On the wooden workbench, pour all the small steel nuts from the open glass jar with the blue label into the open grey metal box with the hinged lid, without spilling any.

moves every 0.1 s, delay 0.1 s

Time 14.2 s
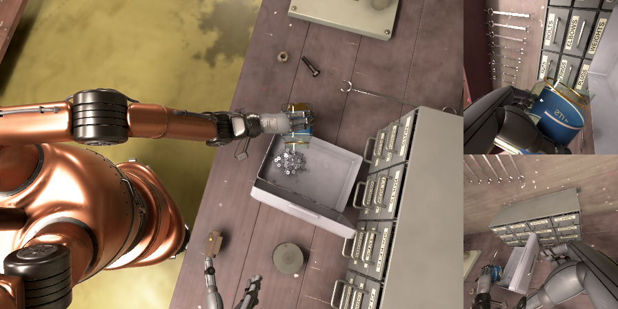C579 R499658229516545588583543464081t513490603i518589604m503590605r489590602e400596200 L541723317569563535429568518073t514505605i517420605m503420606r490419602e439657298

L498498504483494499500
L498499504483494498500
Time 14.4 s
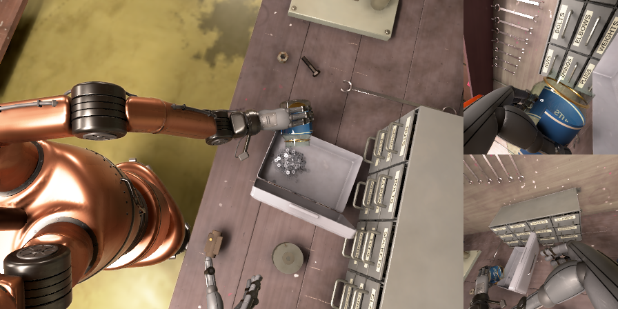C579 R499658229516545588583543464081t513490603i518589604m503590605r489590602e400596200 L541723318568568528429570502073t514505605i517420605m503420606r490419602e438655301

L499499504483493498500
L499499505482493498500
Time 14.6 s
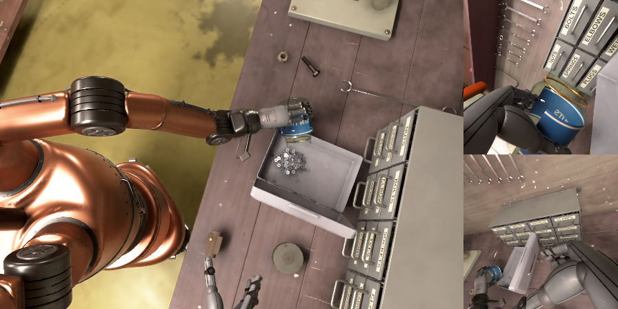C579 R499658229516545588583543464081t513490603i518589604m503590605r489590602e400596200 L541724319567570523430571489073t514505605i517420605m503420606r490419602e438655303

L499499505483493497500
L499499507483493497500
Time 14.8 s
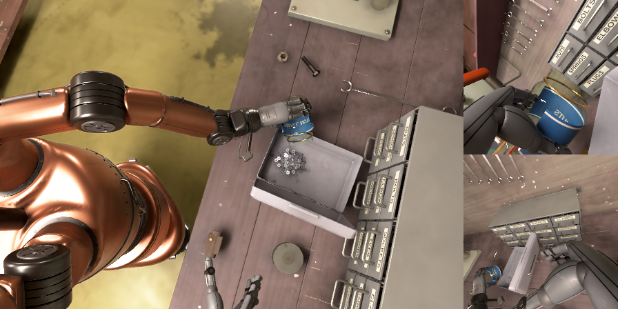C579 R499658229516545588583543464081t513490603i518589604m503590605r489590602e400596200 L540723319568571518432570479073t514505605i517420605m503420606r490419602e438655304

L500499506483493496500
L499499507484492496500
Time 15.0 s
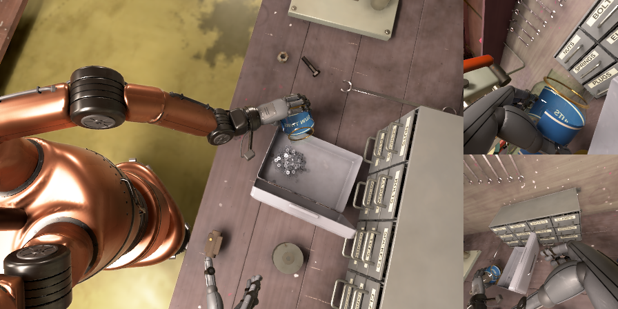C579 R499658229516545588583543464081t513490603i518589604m503590605r489590602e400596200 L540723321569572513435568467073t514505605i517420605m503420606r490419602e437655307

L499499506484492496500
L499499507484492495500
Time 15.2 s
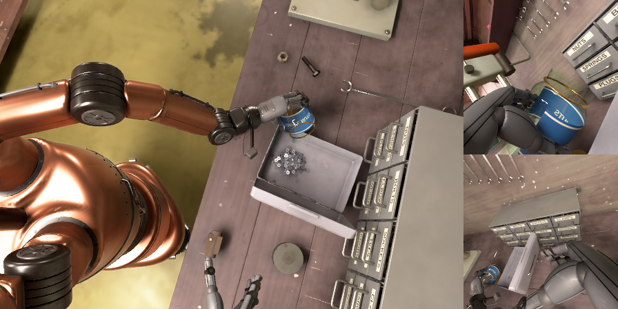C579 R499658229516545588583543464081t513490603i518589604m503590605r489590602e400596200 L540724322571570507441564452073t513505605i517420605m503420606r490419602e437655309

L500499507484492494500
L499500507484491494500
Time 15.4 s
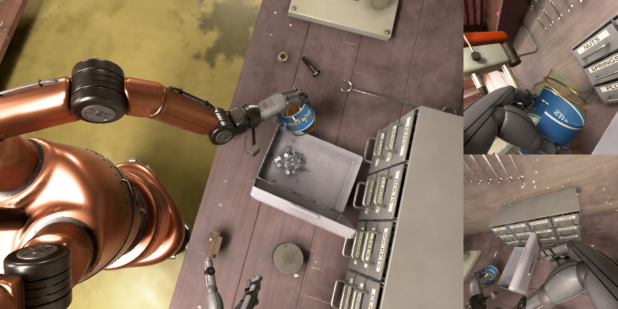C579 R499658229516545588583543464081t513490603i518589604m503590605r489590602e400596200 L541723324573568503447560441073t513505605i517420605m503420606r490419602e437656311

L498500507485491494500
L498501509486491493500
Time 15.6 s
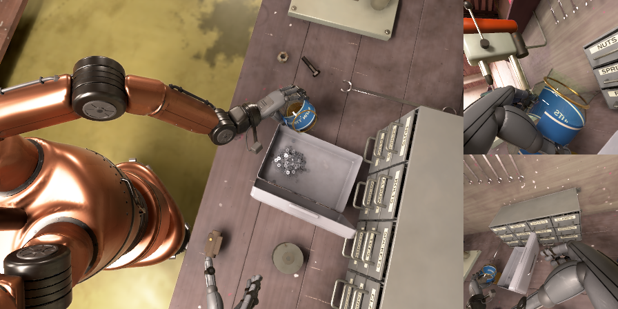C579 R499658229516545588583543464081t513490603i518589604m503590605r489590602e400596200 L540724325576565501454555431073t513505605i517420605m503420606r490419602e437657313

L497501511486491492500
L497501512485491492500
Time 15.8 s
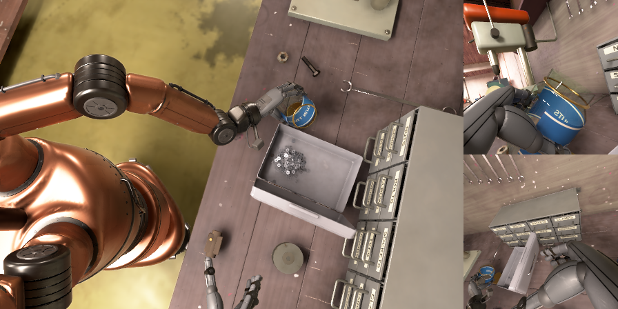C579 R499658229516545588583543464081t513490603i518589604m503590605r489590602e400596200 L540724327580560499462550422073t513505605i517420605m503420606r490419602e437659314

L496501515486491492500
L495502516487490491500t502464501r500506501
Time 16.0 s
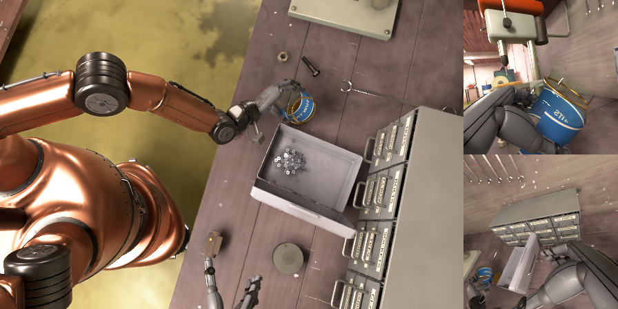C579 R499658229516545588583543464081t513490603i518589604m503590605r489590602e400596200 L539724330584555499470543415073t513505605i517420605m503420606r490419602e437660316

L494504518487490491500
L493505520487490490500
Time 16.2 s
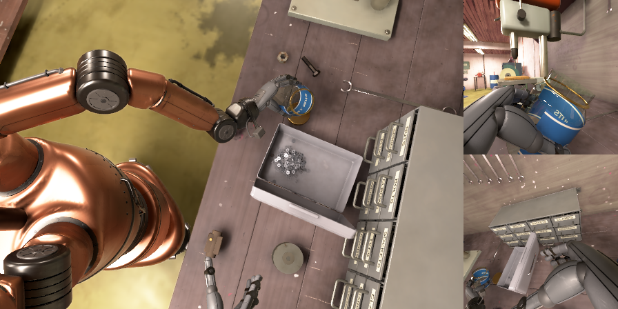C579 R499658229516545588583543464081t513490603i518589604m503590605r489590602e400596200 L538725334587549500480536409073t514505605i517419605m503419606r489418602e436663318

L493504521488490490500
L493505522489490490500
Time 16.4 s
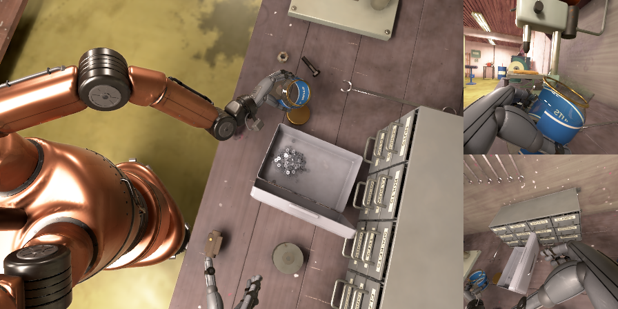C579 R499658229516545588583543464081t513490603i518589604m503590605r489590602e400596200 L537726339591542502489528405073t514505605i517419605m503419606r489418602e436665321

L493508522489490489500
L492511522489489489500
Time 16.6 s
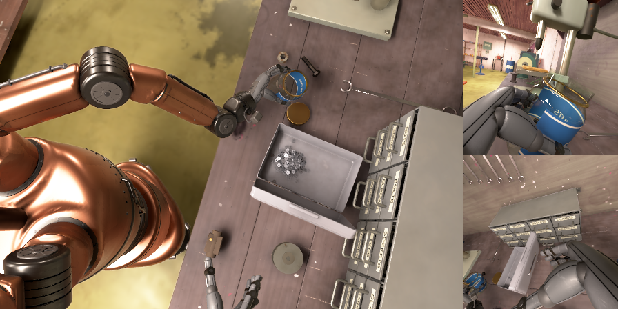C579 R499658229516545588583543464081t513490603i518589604m503590605r489590602e400596200 L535728344593535506499521402073t514505605i517419605m503419606r489418602e436668323

L493512521489489488500
L494514519490489488500
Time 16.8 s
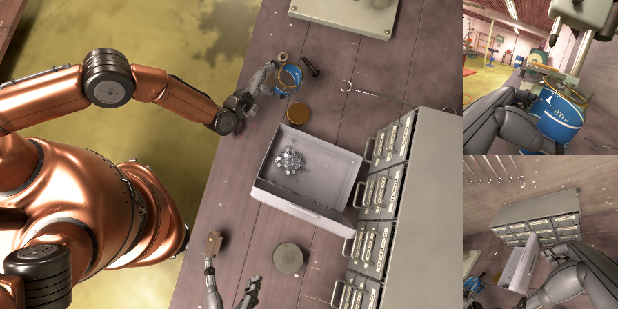C579 R499658229516545588583543464081t513490603i518589604m503590605r489590602e400596200 L534730349595527512508512401073t514505605i517419605m503419606r489418602e435673324

L495517517492490489500t500465500r501506500
L496520513494492492500
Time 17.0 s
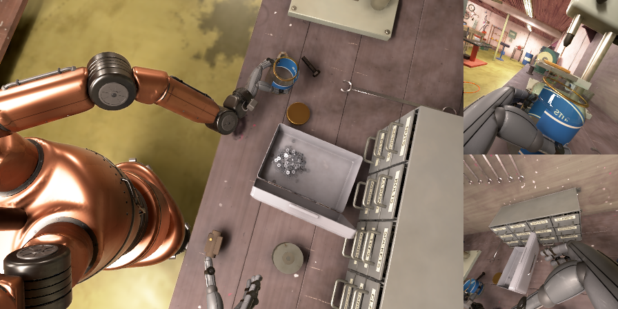C579 R499658229516545588583543464081t513490603i518589604m503590605r489590602e400596200 L533733353596520517517505402073t514504605i517419605m503419606r489418602e435679324

L496522510496495494500
L497518505
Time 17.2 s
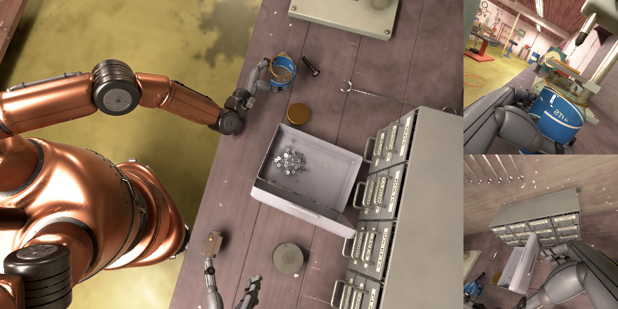C579 R499658229516545588583543464081t513490603i518589604m503590605r489590602e400596200 L532737355596517520521501402072t514504605i517419605m503419606r489418602e435682323

L499512501
L500506500
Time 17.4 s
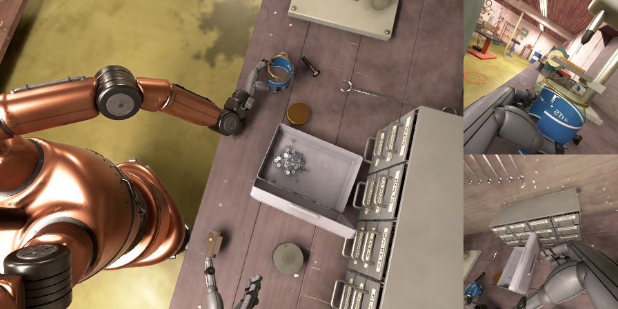C579 R499658229516545588583543464081t513490603i518589604m503590605r489590602e400596200 L532741356597515521521500402072t514504605i517419605m503419606r489418602e435687322

hold
hold
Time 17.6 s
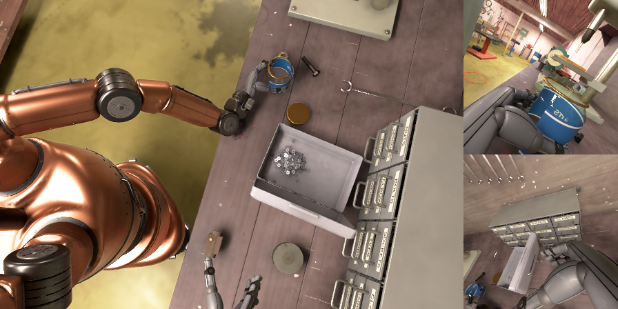C579 R499658229516545588583543464081t513490603i518589604m503590605r489590602e400596200 L532742356597516521521500402072t514504605i517419605m503419606r489418602e434689321

hold
Lt499483502i500511501m500506500r500503500
Lt499500500i500500501m500501500r499500500
